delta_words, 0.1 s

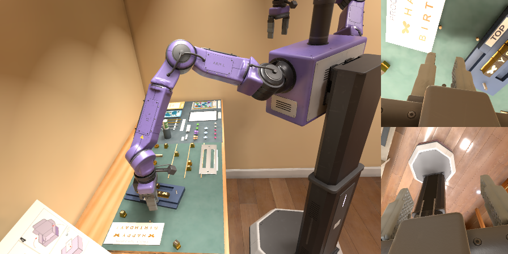R 415 231 1243, 0 100 0, 83 0 55, 94. L -204 631 576, 0 100 0, -2 0 100, 25. Base. Camera 729, -6 50 86, 99 11 0

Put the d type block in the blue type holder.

R left 1 L left 27 away 7 ccw 14 open 3 B500500500
